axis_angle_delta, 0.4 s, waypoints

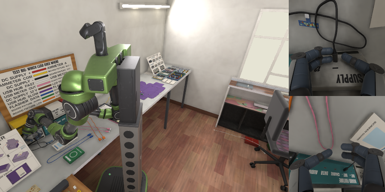R 416 -170 856, 29 4 -96, -5 100 3, 19, tips 0 -19 130, 12 17 131, -12 17 131. L 648 11 839, 7 -7 -100, 63 78 -1, 19, tips 0 19 129, 12 -17 131, -12 -17 131. Base. Camera -263 799 1757, 7 -86 -50, -100 -9 2

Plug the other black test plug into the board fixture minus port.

right position: 0.0 0.0 0.0; gripper: 1.9; thumb: 0.0 0.0 0.0; index: 0.0 0.0 0.0; middle: 0.0 0.0 0.0
left position: -0.4 -0.2 -0.1; rotation: -0.19 0.31 0.93 5.2; gripper: 1.8; thumb: 0.0 0.0 0.0; index: 0.0 0.0 0.0; middle: 0.0 0.0 0.0
base: 0.0 0.0 0.0
